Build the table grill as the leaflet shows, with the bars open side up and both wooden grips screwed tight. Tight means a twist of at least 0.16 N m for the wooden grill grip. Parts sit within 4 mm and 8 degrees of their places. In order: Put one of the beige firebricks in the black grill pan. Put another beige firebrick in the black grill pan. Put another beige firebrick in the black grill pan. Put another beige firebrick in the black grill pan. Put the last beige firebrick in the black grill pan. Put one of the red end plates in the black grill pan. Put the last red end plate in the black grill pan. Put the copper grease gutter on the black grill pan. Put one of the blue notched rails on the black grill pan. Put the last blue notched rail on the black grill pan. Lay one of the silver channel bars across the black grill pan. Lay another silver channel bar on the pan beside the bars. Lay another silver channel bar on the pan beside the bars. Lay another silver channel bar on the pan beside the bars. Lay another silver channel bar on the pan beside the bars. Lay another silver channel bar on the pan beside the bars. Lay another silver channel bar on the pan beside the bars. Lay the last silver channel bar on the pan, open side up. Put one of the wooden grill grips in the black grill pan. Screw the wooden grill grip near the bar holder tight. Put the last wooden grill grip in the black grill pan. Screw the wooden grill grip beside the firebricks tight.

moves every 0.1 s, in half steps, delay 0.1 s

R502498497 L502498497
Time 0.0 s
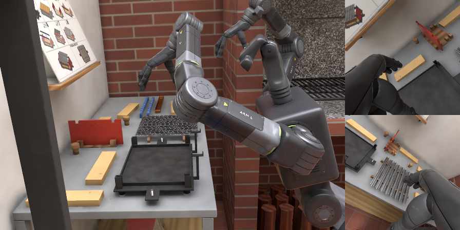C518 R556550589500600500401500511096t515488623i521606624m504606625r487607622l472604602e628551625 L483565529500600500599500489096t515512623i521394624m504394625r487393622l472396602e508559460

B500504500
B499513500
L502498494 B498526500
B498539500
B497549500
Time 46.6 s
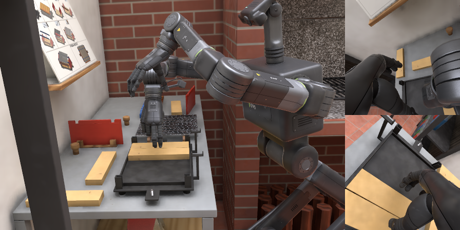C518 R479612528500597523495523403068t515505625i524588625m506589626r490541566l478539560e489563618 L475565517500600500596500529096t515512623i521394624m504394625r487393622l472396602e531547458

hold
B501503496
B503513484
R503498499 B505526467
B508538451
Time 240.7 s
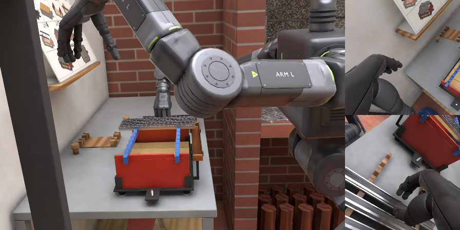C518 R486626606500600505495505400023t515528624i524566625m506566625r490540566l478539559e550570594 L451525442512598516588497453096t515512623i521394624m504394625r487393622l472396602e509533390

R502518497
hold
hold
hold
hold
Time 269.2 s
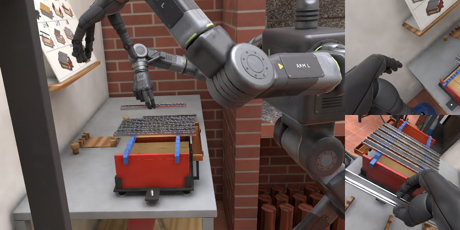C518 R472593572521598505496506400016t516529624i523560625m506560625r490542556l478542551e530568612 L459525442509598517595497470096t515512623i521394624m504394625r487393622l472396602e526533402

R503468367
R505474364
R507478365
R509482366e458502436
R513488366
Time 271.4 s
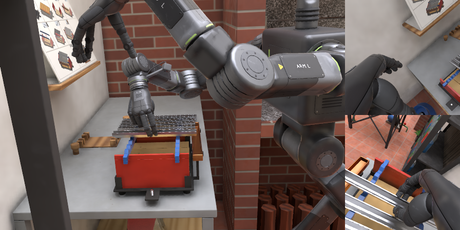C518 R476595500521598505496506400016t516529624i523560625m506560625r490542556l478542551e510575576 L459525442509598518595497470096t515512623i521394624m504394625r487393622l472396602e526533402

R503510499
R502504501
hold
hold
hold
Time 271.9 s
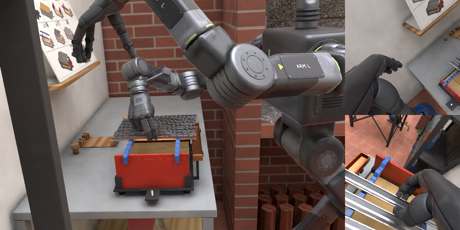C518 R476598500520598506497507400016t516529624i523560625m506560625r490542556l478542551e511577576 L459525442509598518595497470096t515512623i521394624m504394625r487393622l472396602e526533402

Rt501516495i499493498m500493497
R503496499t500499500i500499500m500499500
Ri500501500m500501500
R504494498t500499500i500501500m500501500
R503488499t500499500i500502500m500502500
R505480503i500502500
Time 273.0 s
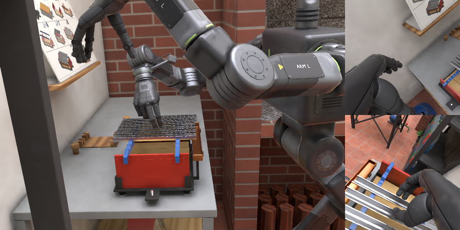C518 R482587506520598506497507400023t516527624i523565625m507566626r490541560l478540554e511574580 L459525442509598518595497470096t515512623i521394624m504394625r487393622l472396602e526533402

R533462601r500500502l500500503
R512486619r500500502l500500503
R495502627r500500502
R487512634r500500502
R485514632r500500502l501500501
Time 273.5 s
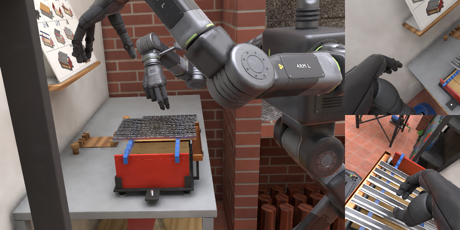C518 R486582536520598506496507400023t515527624i523565625m507566626r490541564l478539559e523571603 L459525442509598518595497470096t515512623i521394624m504394625r487393622l472396602e526533402

R485516632501500498500r500500502
R486516631
R485516632e546476550
R483516631500500500500e543460551
R483520629e534462540
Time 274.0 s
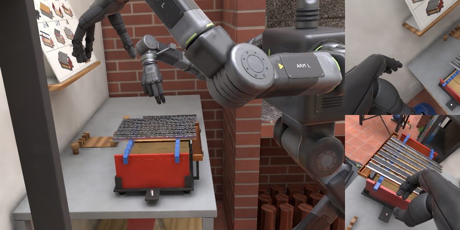C518 R481586569521598505496506400023t515527624i523565625m507566626r490541566l479539559e535565617 L459525442509598518595497470096t515512623i521394624m504394625r487393622l472396602e526533402

R480522629
R478530625
R476536624
R484546620500500500500
R495554613
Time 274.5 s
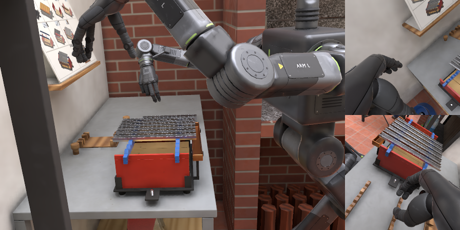C518 R476595601521598504496505400023t515527624i523565625m507566626r490541566l479539559e537562620 L459525442509598518595497470096t515512623i521394624m504394625r487393622l472396602e526533402

R515564604
R532572596
R543580589
R547580579
R540572563
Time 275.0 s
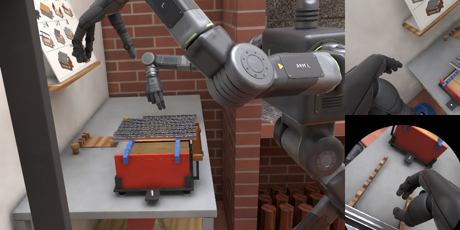C518 R481612623521598504496505400023t515527624i523565625m507566626r490541566l479539559e540563621 L459525443509598517595497470096t515512623i521394624m504394625r487393622l472396602e526533402

R531562548
R519544526500502500500
R510528511
R504510500
hold
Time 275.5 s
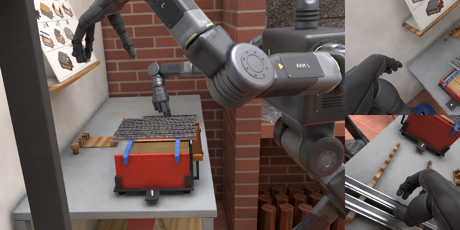C518 R487624632521598504495505400023t515527624i523565625m507566626r490541566l479539559e541566621 L459525442509598518595497470096t515512623i521394624m504394625r487393622l472396602e526533402

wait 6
R502496497
hold
hold
hold
R501504498
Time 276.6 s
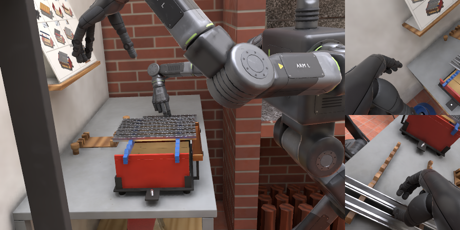C518 R487624632521598504495505400023t515527624i523565625m507566626r490541566l479539559e541566621 L459525442509598518595497470096t515512623i521394624m504394625r487393622l472396602e526533402

R501510498
R501518498
R503524499
R504524498
R504518498
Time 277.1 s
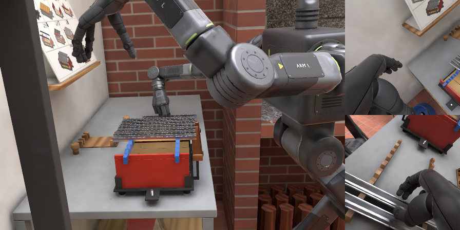C518 R487628632521598504495505400023t515528624i523565625m507566626r490541566l479539559e540567620 L459525442509598518595497470096t515512623i521394624m504394625r487393622l472396602e526533402

hold
R503512499
Rt499499501
hold
Rt498499501
Rt498498501i500495500m500494500
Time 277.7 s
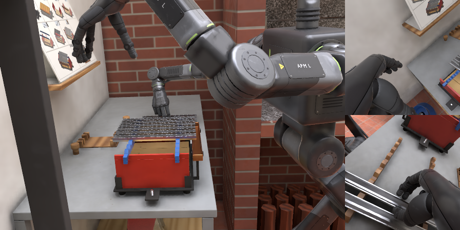C518 R486629632520598505495506400023t517528624i523565625m507566626r490541566l479539559e539568619 L459525442509598518595497470096t515512623i521394624m504394625r487393622l472396602e525533402

hold
Ri500495500m500494499
Ri500495500m500498499
Rt499501500i500499500m500498499
Rt500513497i499495498m499493498r500500499l500500499
Rt501524492i498489496m499488495r500500497l500500497
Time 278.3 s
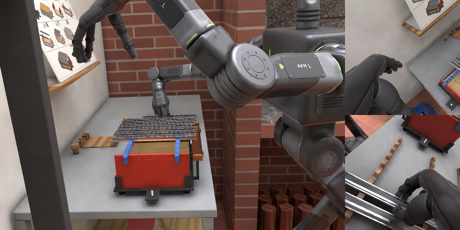C518 R486629632521598505495506400018t517527624i524560626m507561626r490541566l479539559e539568619 L459525442509598518595497470096t515512623i521394624m504394625r487393622l472396602e525533402

Rt502531488i498485494m499485493
Rr500500497l501500497
Rr500500497l501501498
Rl501501498
Rr500500497l500500498
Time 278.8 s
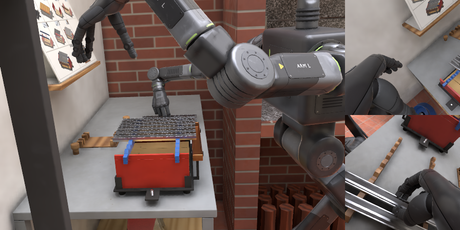C518 R486629632520598504495505400016t517529624i524560625m507560625r490540560l479540554e539568619 L459525442509598518595497470096t515512623i521394624m504394625r487393622l472396602e525533402

hold
Rr500501497l500500498
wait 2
R506502499r500501498l500501499
R505492496
R503472492
R495450485
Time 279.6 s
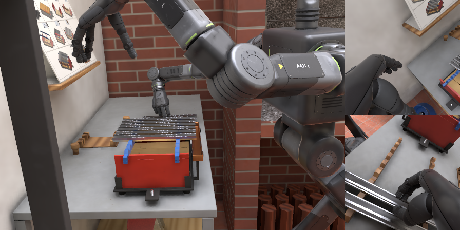C518 R486629632521598504495505400016t517529624i524560625m507560626r490542556l478541552e539568619 L458525442509598517595497470096t515512623i521394624m504394625r487393622l472396602e525533402

R483428468r499501499l500501499e504474512
R474416448
R470416424
R470424405
R481436388500500500500
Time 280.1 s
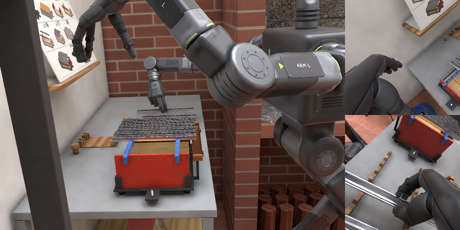C518 R481613623521598504495505400016t517529624i524560625m507560626r490543556l478542551e541563622 L459525442509598518595497470096t515512623i521394624m504394625r487393622l472396602e526533402

R490444378
R497450370
R499452367
R499454367
R499454367e469508478
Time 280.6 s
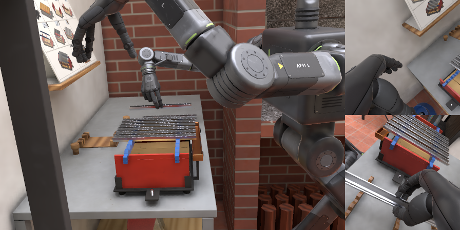C518 R478599590521598505496506400016t517529624i524560625m507560626r490543556l478542551e539565620 L459525442509598517595497470096t515512623i521394624m504394625r487393622l472396602e526533402

R497456366
R500458365
R497460366
R496464367
R494468364
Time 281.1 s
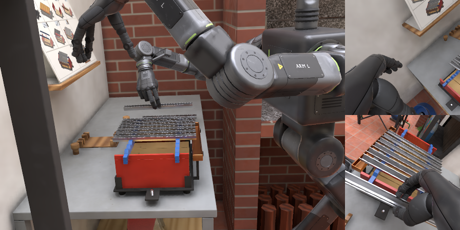C518 R477589557521598505495506400016t517529624i524560625m507560626r490543556l478542551e527568610 L459525442509598517595497470096t515512623i521394624m504394625r487393622l472396602e525533402

R493470365
R492470363
R493472365t503530488i497485494
R495480365
R499492367501500503500
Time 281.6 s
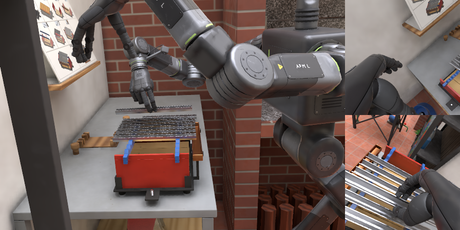C518 R475583527521598505495506400016t517529624i524560625m507560626r490543556l478542551e515569594 L459525442509598517595497470096t515512623i521394624m504394625r487393622l472396602e525533402

R505512373e467500420
R508526382
R510536405
R510540428
R507534459
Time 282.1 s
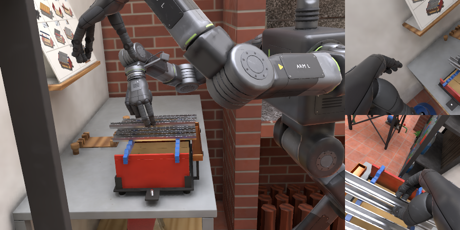C518 R476588495520598505496506400016t517529624i524560625m507560626r490543556l478542551e507570572 L459525442509598518595497470096t515512623i521394624m504394625r487393622l472396602e526533402

R503522483
R502510497
hold
hold
hold
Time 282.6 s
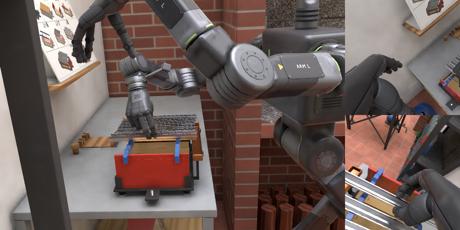C518 R476592491520598505495506400016t517529624i524560625m507560626r490543556l478542551e507572570 L459525442509598518595497470096t515512623i521394624m504394625r487393622l472396602e526533402

hold
hold
R502498504
R503498507
hold
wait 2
